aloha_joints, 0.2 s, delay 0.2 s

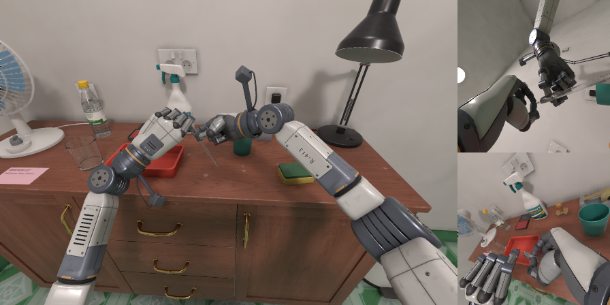R joints 75 13 -53 70 -103 53 -108, 571 123 150, -16 90 -40, 97 8 -23, 0, tips 17 35 106, 19 52 108, 6 45 65, -10 42 57, -22 41 52. L joints 29 22 -1 98 115 -37 -127, 577 135 195, 96 -28 10, 27 71 -64, 0, tips 17 -40 106, 19 -51 108, 7 -44 64, -10 -42 58, -22 -41 52. Torso joints 395. Camera 128 5 405, 82 5 -57, 6 -100 0
[0.501, 0.381, -0.024, 1.704, 2.006, -0.639, -2.211, 0.00, 0.017, -0.040, 0.106, 0.019, -0.051, 0.108, 0.007, -0.044, 0.064, -0.010, -0.042, 0.058, -0.022, -0.041, 0.052, 1.309, 0.221, -0.925, 1.225, -1.801, 0.930, -1.890, 0.00, 0.017, 0.035, 0.106, 0.019, 0.052, 0.108, 0.006, 0.045, 0.065, -0.010, 0.042, 0.057, -0.022, 0.041, 0.052, 0.395]

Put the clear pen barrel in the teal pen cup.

[0.489, 0.380, -0.021, 1.715, 2.006, -0.638, -2.212, 0.00, 0.018, -0.043, 0.105, 0.020, -0.047, 0.105, 0.007, -0.044, 0.064, -0.010, -0.042, 0.057, -0.021, -0.041, 0.052, 1.309, 0.221, -0.925, 1.225, -1.801, 0.930, -1.889, 0.00, 0.017, 0.036, 0.106, 0.020, 0.047, 0.105, 0.006, 0.045, 0.065, -0.011, 0.042, 0.057, -0.021, 0.041, 0.052, 0.395]
